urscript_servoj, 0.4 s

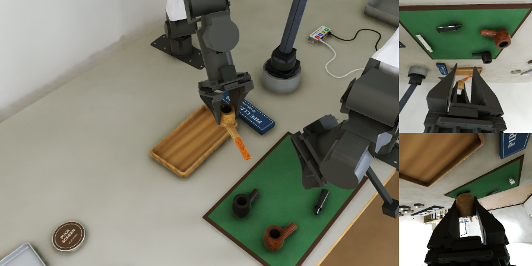R joints 55 1 113 29 87 -4, 275 21 105, 30 53 -79, -87 49 0, 36. L joints -2 -3 107 79 59 -109, 320 258 123, -4 -51 -86, 96 -24 10, 35. Camera 782 394 772, -49 -44 -75, -63 78 -4
servoj([0.9635, 0.0187, 1.9656, 0.5056, 1.5118, -0.0779]) # right
rq_move(131) # right
servoj([-0.0389, -0.0442, 1.8714, 1.3830, 1.0321, -1.9033]) # left
rq_move(135) # left

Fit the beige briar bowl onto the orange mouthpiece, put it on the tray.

servoj([0.9983, -0.0596, 2.0562, 0.5000, 1.7030, 0.1741]) # right
rq_move(147) # right
servoj([-0.1137, -0.0519, 1.8674, 1.4119, 1.0385, -1.9802]) # left
